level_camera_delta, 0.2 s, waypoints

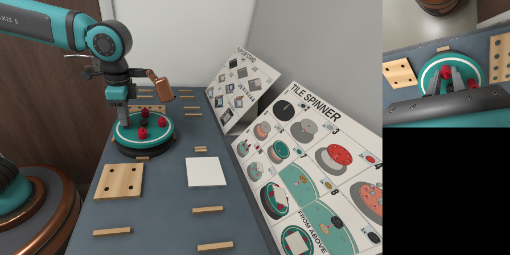R -184 322 465, 0 100 0, -13 0 99, 25. Base. Camera 422, 4 59 81, 100 -7 0

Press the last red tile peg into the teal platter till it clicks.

R500518500500501500475 B500500500
